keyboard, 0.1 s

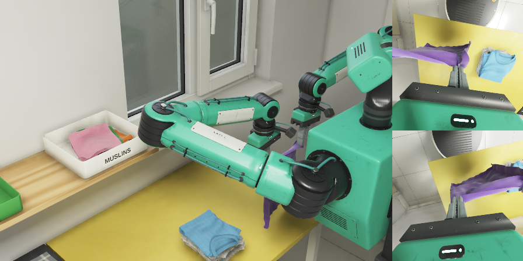R 363 861 1449, -9 99 -9, -71 -13 -69, 2. L 220 863 1325, 8 99 8, -70 11 -71, 2. Base. Camera 1907, 0 49 87, 100 0 0

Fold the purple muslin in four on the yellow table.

R> x2 L> x2
